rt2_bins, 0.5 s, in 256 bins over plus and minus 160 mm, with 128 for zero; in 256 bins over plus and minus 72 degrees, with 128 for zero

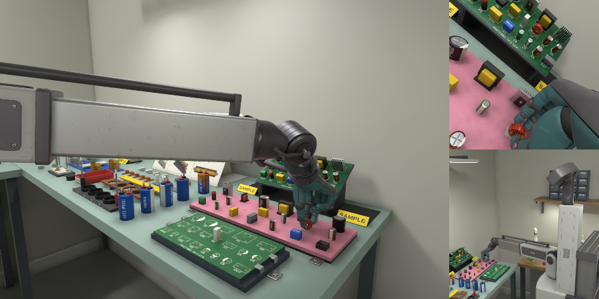R 866 -220 29, 0 0 -100, 99 12 0, 15, tips 15 32 122, 24 61 122, 6 62 123, -9 32 78, -18 32 70. Base. Camera 309 -566 312, 64 75 -18, 76 -65 0

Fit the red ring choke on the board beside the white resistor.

0 128 128 128 128 128 128 255 129 132 127 127 128 128 128 124 127 128 128 128 128 128 127 128 128 128
